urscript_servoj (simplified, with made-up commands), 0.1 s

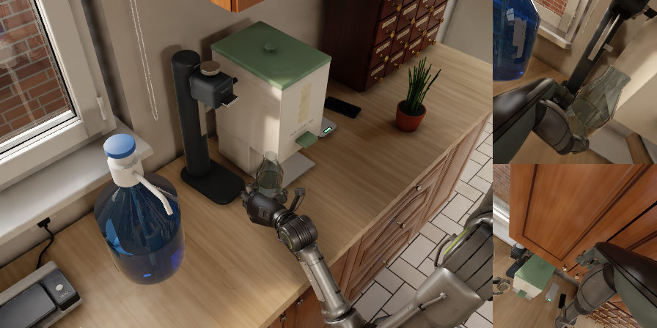R joints 147 17 6 15 -113 17, 591 -43 1752, 0 0 -100, 100 0 0, 114, tips 18 -13 147, 25 124 148, 5 125 149, -15 125 145, -33 123 122. L joints 8 13 120 22 -59 67, 650 216 987, 49 -73 -47, -83 -56 0, 69, tips 17 -11 148, 25 -98 150, 4 -97 149, -15 -91 145, -32 -93 130. Torso joints 795. Camera 57 865 2015, 50 -48 -72, -69 -72 -1
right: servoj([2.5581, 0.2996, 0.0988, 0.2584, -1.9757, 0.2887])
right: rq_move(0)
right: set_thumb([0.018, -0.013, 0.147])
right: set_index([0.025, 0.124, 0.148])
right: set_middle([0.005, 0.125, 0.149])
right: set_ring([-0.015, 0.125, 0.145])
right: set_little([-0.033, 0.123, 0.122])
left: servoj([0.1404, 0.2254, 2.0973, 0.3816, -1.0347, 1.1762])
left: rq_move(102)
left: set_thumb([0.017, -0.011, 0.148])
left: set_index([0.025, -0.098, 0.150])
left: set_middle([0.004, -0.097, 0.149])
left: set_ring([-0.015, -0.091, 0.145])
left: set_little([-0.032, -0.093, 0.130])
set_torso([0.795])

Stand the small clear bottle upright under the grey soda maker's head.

right: servoj([2.5668, 0.3001, 0.0801, 0.2572, -1.9662, 0.2853])
left: servoj([0.2312, 0.1964, 1.9832, 0.1738, -1.0082, 1.3227])
left: rq_move(135)
left: set_thumb([0.021, -0.033, 0.146])
left: set_index([0.025, -0.084, 0.148])
left: set_middle([0.005, -0.089, 0.148])
left: set_ring([-0.015, -0.090, 0.145])
left: set_little([-0.032, -0.094, 0.130])
